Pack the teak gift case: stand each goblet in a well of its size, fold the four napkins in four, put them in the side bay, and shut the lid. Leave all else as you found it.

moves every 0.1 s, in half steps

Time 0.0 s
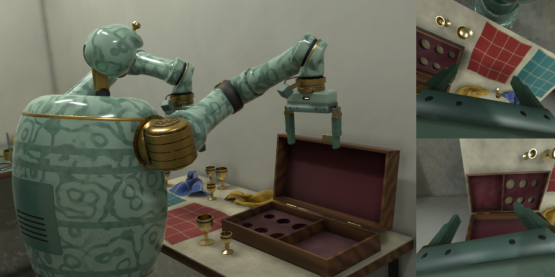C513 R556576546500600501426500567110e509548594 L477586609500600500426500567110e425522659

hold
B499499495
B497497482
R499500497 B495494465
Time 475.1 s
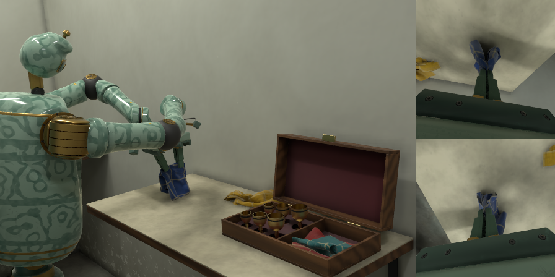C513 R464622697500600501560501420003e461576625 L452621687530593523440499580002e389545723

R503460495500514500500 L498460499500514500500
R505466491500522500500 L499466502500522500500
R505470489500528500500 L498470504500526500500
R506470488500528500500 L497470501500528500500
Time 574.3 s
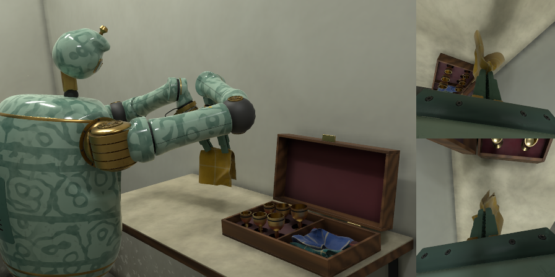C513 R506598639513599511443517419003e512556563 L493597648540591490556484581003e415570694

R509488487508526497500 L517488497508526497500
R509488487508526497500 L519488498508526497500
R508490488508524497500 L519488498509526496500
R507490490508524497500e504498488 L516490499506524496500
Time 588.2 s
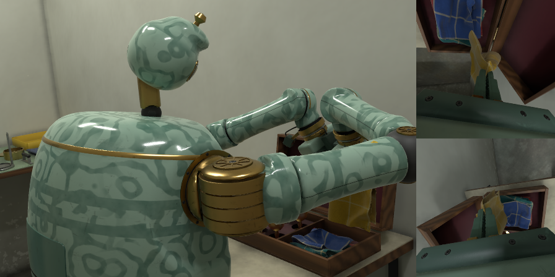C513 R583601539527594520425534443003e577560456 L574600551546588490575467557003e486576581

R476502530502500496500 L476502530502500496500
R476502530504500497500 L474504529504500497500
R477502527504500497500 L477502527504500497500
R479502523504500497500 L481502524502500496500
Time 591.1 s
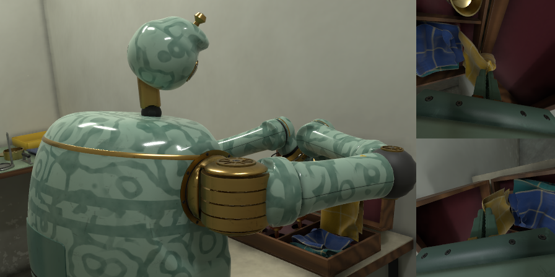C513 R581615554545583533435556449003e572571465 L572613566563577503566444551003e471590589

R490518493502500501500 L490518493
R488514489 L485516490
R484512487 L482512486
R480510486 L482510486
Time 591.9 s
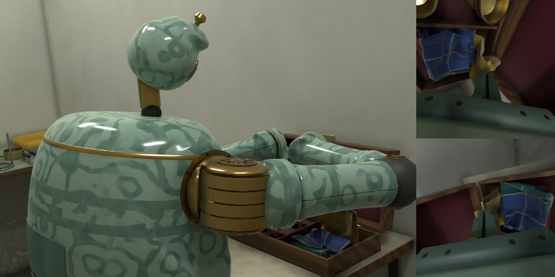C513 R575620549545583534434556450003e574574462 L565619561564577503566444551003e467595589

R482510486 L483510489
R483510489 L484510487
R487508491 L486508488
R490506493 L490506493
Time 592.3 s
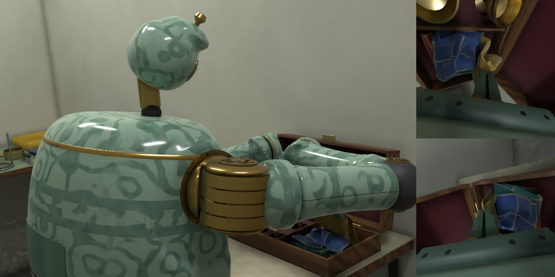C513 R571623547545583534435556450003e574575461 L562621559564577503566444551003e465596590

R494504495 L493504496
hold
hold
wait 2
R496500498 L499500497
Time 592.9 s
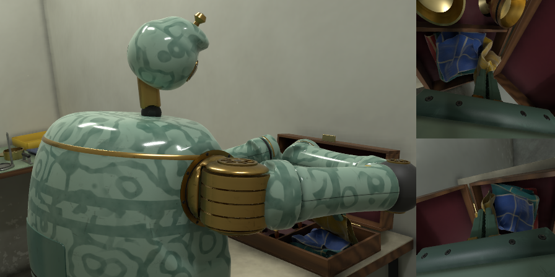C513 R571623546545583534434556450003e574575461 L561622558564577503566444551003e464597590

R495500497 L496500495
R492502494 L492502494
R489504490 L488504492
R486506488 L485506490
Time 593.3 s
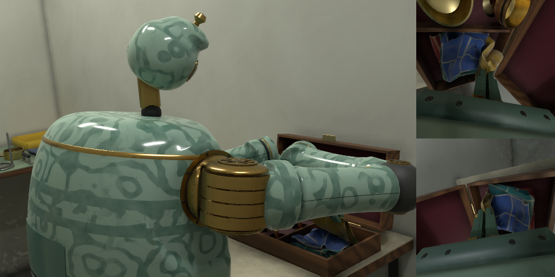C513 R569624545545583534435556449003e574575460 L559623557564577503566444551003e464597590

R484508487 L484508487
R484508487 L484508487
R486508488 L484508487
R483510489 L484510487
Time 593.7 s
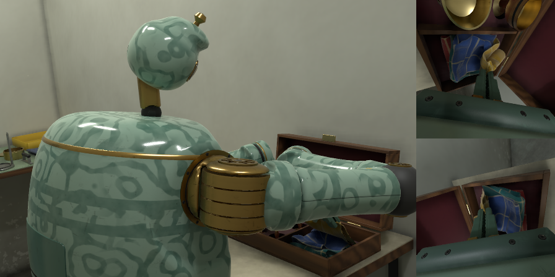C513 R566626542545583534435556449003e574576460 L556625555564577503566444551003e462599590

R483510489 L484510487
R486510488 L485510490
R486510488 L485510490
R487510491 L486510488
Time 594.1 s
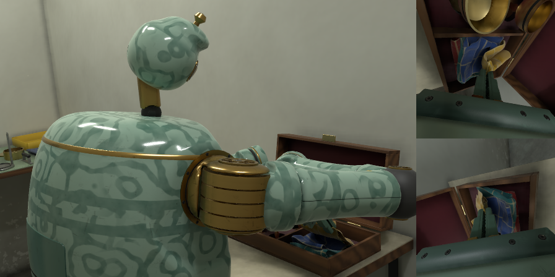C513 R563629540545583533435556449003e574578459 L553627552564577503566444551003e460601590

R487510491 L487510491
R492506494 L492506494
R496504495 L496502495
hold
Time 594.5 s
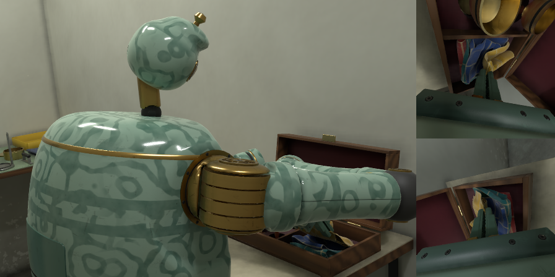C513 R561630539545583533434556449003e574579459 L552629551564577503566444551003e459602590

L498500499
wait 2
R498500499 L498500499
R496502500 L498502499
R494504499502500501500 L494504499502500501500
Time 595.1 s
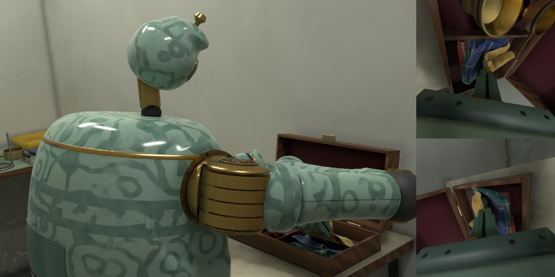C513 R561631539545583533434556449003e574579459 L551629551564577503566444551003e459602590

R492508498 L492506498
R491510495504500502500 L491508495501500503500
R488512496504500502500 L491510495503500504500
R491512495 L490510497
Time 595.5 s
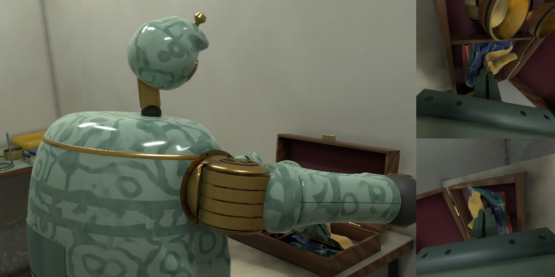C513 R559633538544583535434556451003e574581458 L550631551562578504567444550003e458603589

R490510497502500501500 L490508497502500501500
R494506499 L493506496
R496502498502500501500 L496502498502500501500
L498500499
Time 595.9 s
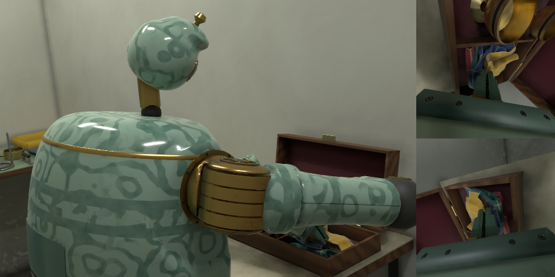C513 R558634538544582536433556451003e573582458 L548632550562579505567444549003e457603589

hold
hold
R500498500500500500504 L500498500500500500504
R502498501500500500511 L502496501500500500512
R505496503 L505494503
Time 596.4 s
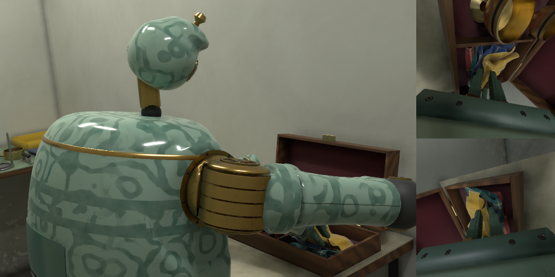C513 R558634538544583536433556451014e574582458 L549632550561579505567444549015e458603589

R506492505500500500514 L506492505500500500513
R504488505 L504488505
R502484501 L500486504
R497480496 L493482501
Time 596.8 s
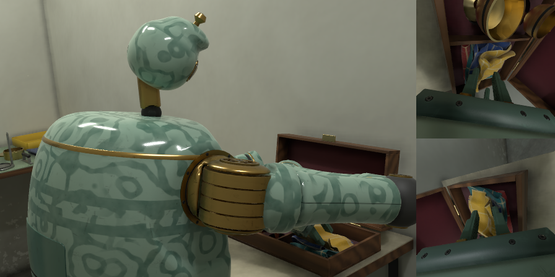C513 R559632539543583536433556451028e574581458 L550630551561579505567445549028e458602590

R491478491 L485480499
R488478489 L481478497
R486478488 L483478498
R487480491 L485480499
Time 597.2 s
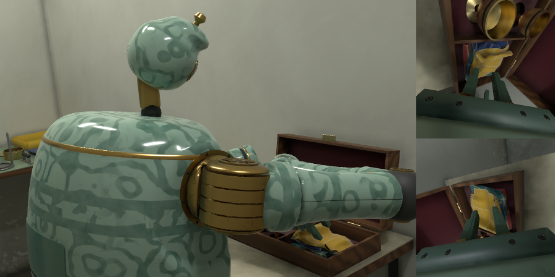C513 R557628537543583536433556451028e575578458 L546626551562579505567444549028e457600592

R488482492 L486484497
R492486494 L490488497
R496492495 L495492497
hold
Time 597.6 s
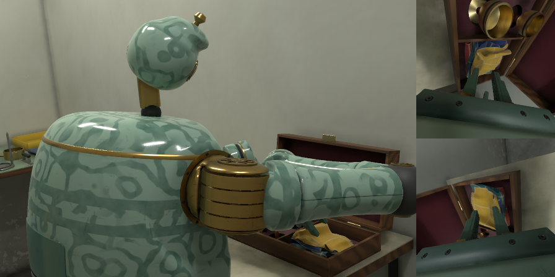C513 R555625535543583536433556451028e575576458 L544623551562579505567444549028e457598593

L498498499
hold
hold
R500498500 L496496503
R503498504497500501495 L495492506499498502500
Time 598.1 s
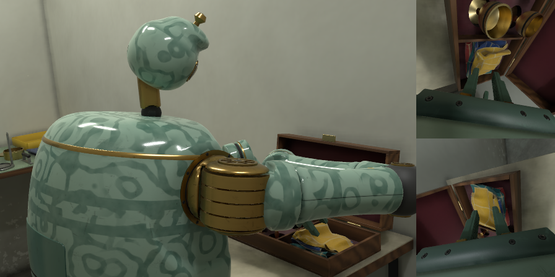C513 R555625535543583536433556451028e575576458 L544623551561579505567445549028e456598593

R505500507495500504500 L493486510500494504500
R508502511494500508495 L490480515499490506497
R512502513491500509500 L486474518500490509500
R512502515491502509495 L485470521499488511500
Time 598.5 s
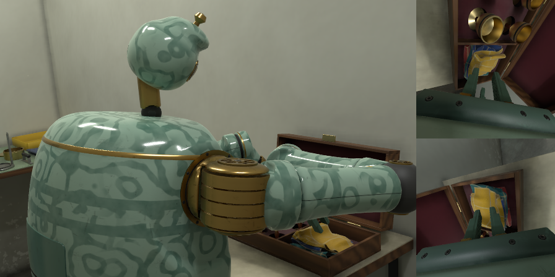C513 R558625538539587531430550448013e574575459 L541618555557582509566448554028e457594595

R512502515491502509500 L485470521499488511500
R512504515491500509496 L485470521499488511500
R512504515491500509500 L485470524501490512500
R510506516491500509500 L487470525503492511500
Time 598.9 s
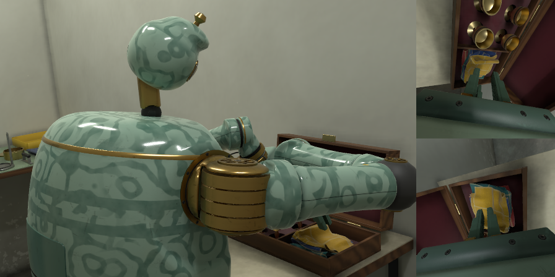C513 R560626542533591525427541446008e573575462 L538612560549586513566454559025e459586597

R511510517493500510500 L491472527503496511500
R511512517494500508500 L493470528503500511496
R510514516494500508500 L494472526506500510500
R509514518494500508503 L494470526506500510500
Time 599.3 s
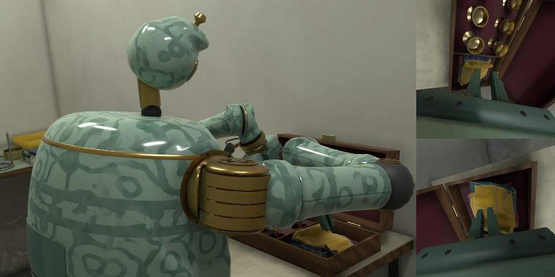C513 R563629546527594520424533444008e571576466 L537606565542589517569457558021e459579599

R509514518495500506503 L495472527506500510500
R509514518495500506489 L495470527506500510500
R509516518494500508500 L494470529505500512500
R509516518494500508500 L494470529503502511497
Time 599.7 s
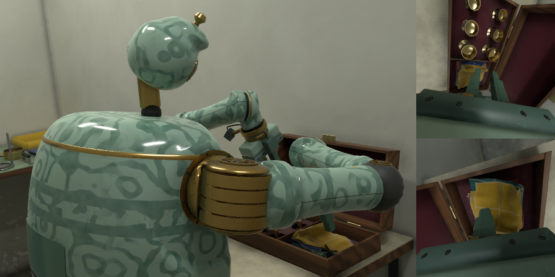C513 R565633550521597515423526442000e569578470 L536600571535592520572460556020e460572600

R508514515496500507500 L494474524504502509500
R507510513497500505500 L494478520505500507500
R504506509498500504500 L495484513
R502504505498500504500 L498490508503500504500
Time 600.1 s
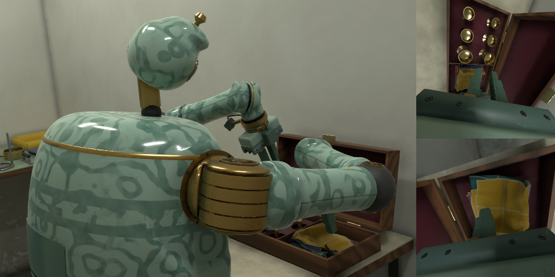C513 R566635552517598513422521442000e566579473 L535596575531592522574462555018e460567600

R501500503 L498494504
hold
hold
hold
R498502499
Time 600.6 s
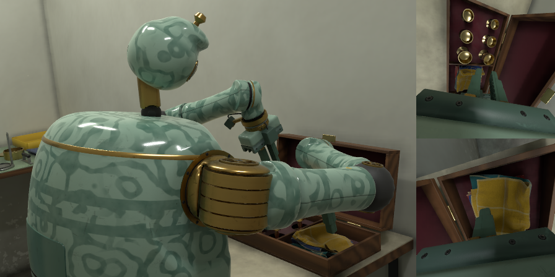C513 R566635553517598513422521442000e566579474 L535596576530593522575462555018e460566600

R498504499 L500500500
R498506499
R500506500
R500506500
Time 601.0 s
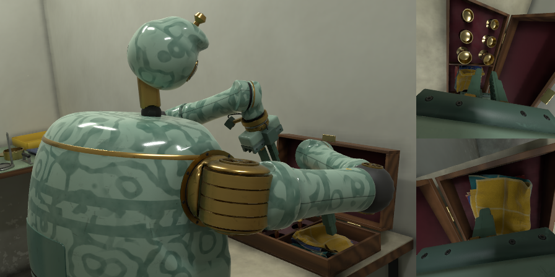C513 R566636553517598513422521442000e566580474 L535596576530593522575462555018e460566600

R498506499
R498506499
R500506500
R500504500
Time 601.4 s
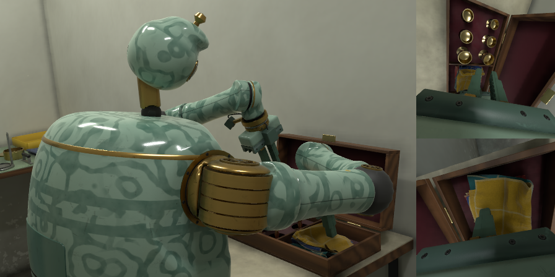C513 R566638553517598513422521442000e565581474 L535596576530593522575462555018e460566600

R501504498
R499506497
R498506499
R498506499
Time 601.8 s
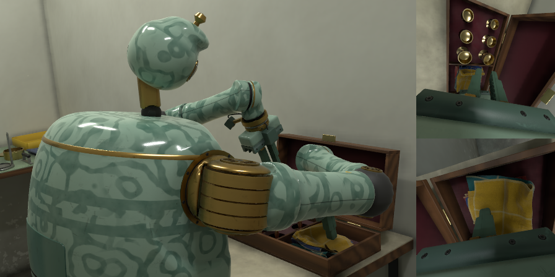C513 R566639553517598513422521442000e565581474 L535596576530593522575462555018e460566600

R500506500
R500496500
hold
hold
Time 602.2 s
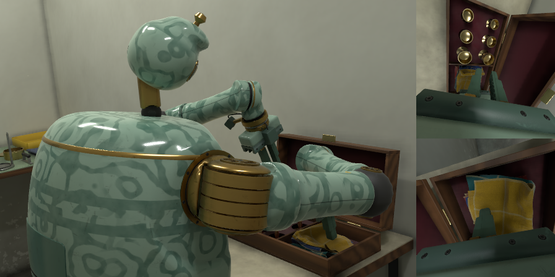C513 R566639553517598513422521442000e565582474 L535596576530593522575462555018e460566600

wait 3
R499502497
R499506497
R500508500
R499508502
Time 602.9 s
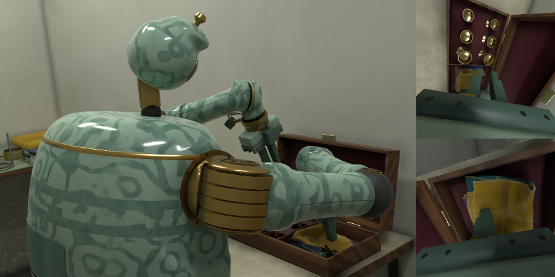C513 R566640553517598513422521442000e565582474 L535596576530593522575462555018e460566600

R498504504
R497500505
R496498507
R495498509
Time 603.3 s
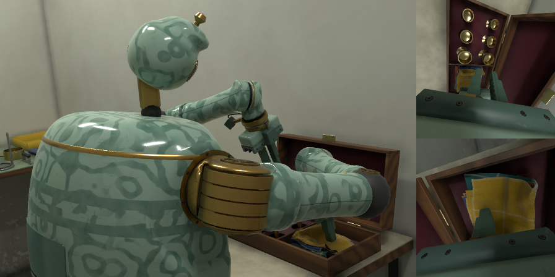C513 R566641554517598513422521442000e564583475 L535596576530593522575462555018e460566600

R495498509
R495498509
hold
hold
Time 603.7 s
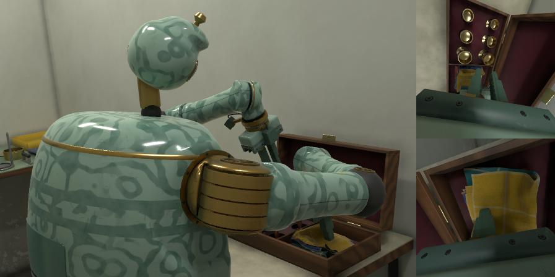C513 R565641556517598513422521442000e563582477 L535596576530593522575462555018e460566600

hold
R500504500
R500508500
R498506499
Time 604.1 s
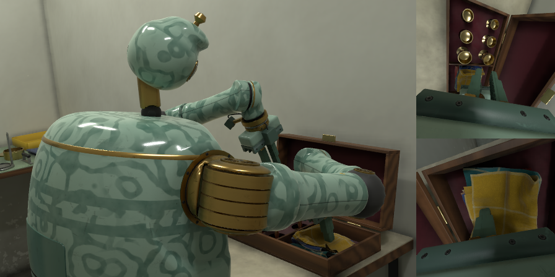C513 R565642556517598513422521442000e562583477 L535596576530593522575462555018e460566600

hold
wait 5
R500502500
hold
R498502504
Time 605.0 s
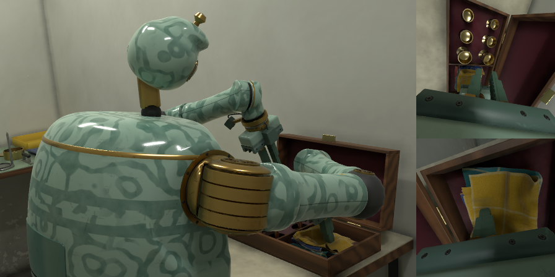C513 R565643556517598513422521442000e562583477 L535596576530593522575462555018e460566600

R497500505
R496500507
R498498508
R498498508
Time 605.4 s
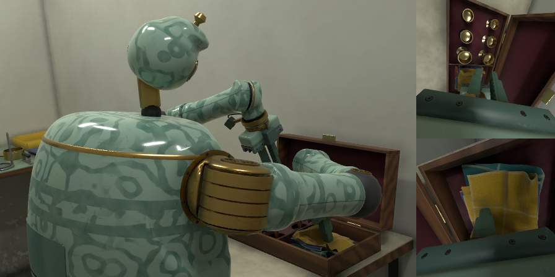C513 R565643557517598513422521442000e561583478 L535596576530593522575462555018e460566600

R496498507
hold
hold
hold
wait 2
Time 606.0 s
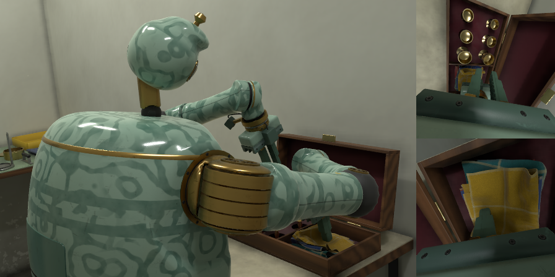C513 R564643558517598513422521442000e560583479 L535596576530593522575462555018e460566600

R500496500
R501492498
R501484498
R501478498
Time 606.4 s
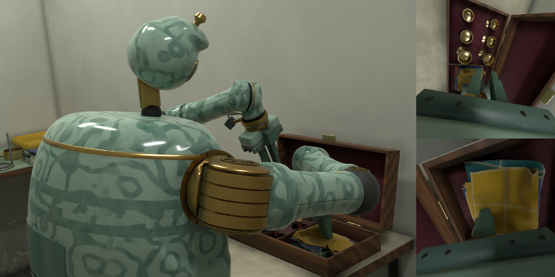C513 R565641558517598513422521442000e561582479 L535596576530593522575462555018e460566600

R502472496
R505470496500504500510
R506476496503514504507
R505484498505526507500
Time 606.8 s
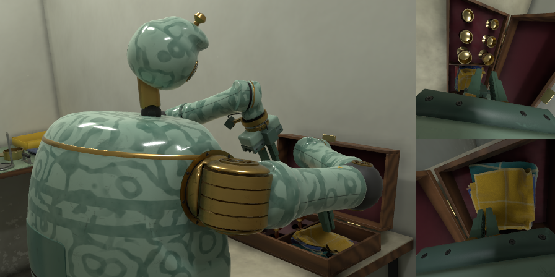C513 R566636558516598513417520447004e562580479 L535596576530593522575462555018e460566600

R505490498509532509504
R507490499509532509511
R507492499508532511500
R507492499508532511504
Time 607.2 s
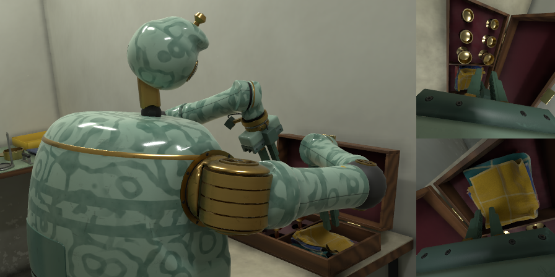C513 R567634558512598515406516470019e563579477 L535596576530593522575462555018e460566600

R507492499509532509500
R507492499509532509505
R506494501509532509500
R506498501508532511504
